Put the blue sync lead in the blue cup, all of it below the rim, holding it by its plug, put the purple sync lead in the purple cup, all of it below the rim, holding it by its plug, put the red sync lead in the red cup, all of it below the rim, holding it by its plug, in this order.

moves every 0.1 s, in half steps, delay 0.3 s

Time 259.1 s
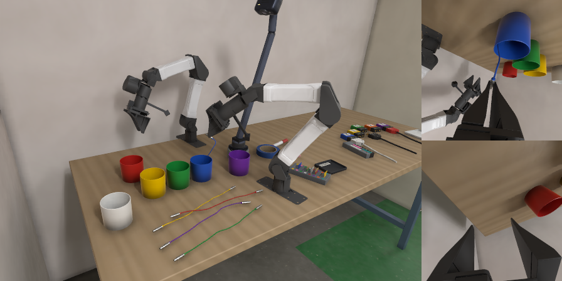C523 R419620546468589467542482411075 L499605498426563524469500405008

L379526509498498490500
L401518563499512494500
L441522598499522494500
L510524596498524492500
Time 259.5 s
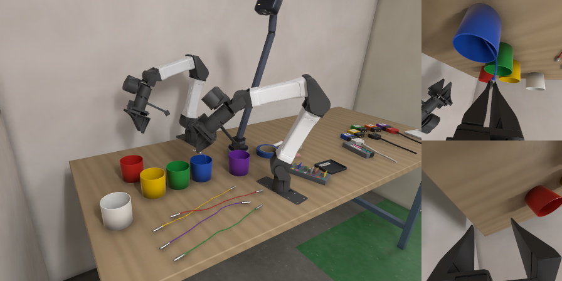C523 R419620546468589467542482411075 L485614484430571510485500401008

L560522561498518492500
L577520506498506492500
L568524465496496489500
L545538462495494485500
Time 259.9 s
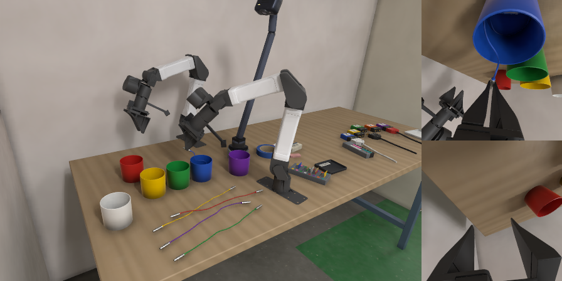C523 R419620546468589467542482411075 L477618498435574518474500403008

L521554473494494481500
L505560487493496477500
L496558493492498471500
L495542497492500469500
